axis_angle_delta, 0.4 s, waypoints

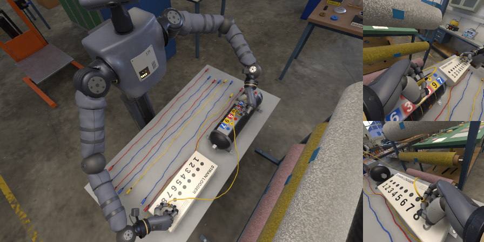R 499 -351 81, -29 71 -65, 93 38 1, 0, tips 17 35 106, 19 57 109, 7 45 63, -10 43 56, -22 41 51. L 509 179 199, -29 -72 -63, -93 37 0, 0, tips 18 -35 106, 19 -56 108, 7 -45 63, -10 -43 57, -22 -42 51. Base. Camera 661 -359 978, -38 37 -85, 78 63 -8

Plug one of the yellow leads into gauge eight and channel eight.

right position: -0.1 -0.3 -0.4; rotation: 0.36 0.91 -0.23 0.6; gripper: 0.0; thumb: 0.3 2.0 -1.1; index: 0.5 -2.2 -2.0; middle: 0.0 0.0 0.0; ring: 0.0 0.0 0.0; little: 0.0 0.0 0.0
left position: 0.2 -0.1 -1.5; rotation: 0.91 -0.36 -0.22 2.3; gripper: 0.0; thumb: 0.2 -1.4 -0.8; index: 0.3 1.3 -0.9; middle: 0.0 0.0 0.0; ring: 0.0 0.0 0.0; little: 0.0 0.0 0.0
base: 0.0 0.0 0.0
